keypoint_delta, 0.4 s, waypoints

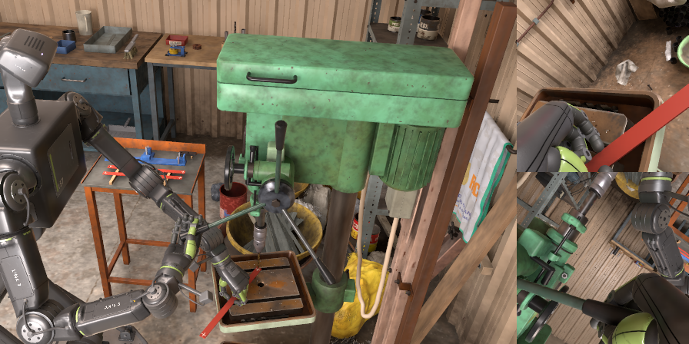R -127 773 970, 18 -77 61, 13 63 77, 0, tips 15 57 118, 23 58 125, 5 38 119, -12 48 120, -27 50 109. L -32 1169 1058, -2 100 -1, -83 -1 55, 7, tips 17 -30 106, 18 -62 108, 7 -44 74, -10 -40 66, -22 -39 59. Base. Camera 1864, 2 54 84, 100 -4 0

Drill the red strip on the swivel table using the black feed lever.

R505507494496500502496500501t508512493i497481492m500498499r500499499l499500500 L500501499507501497495501505t501495498i501505497m500500498r500500497l501500498 B500500500
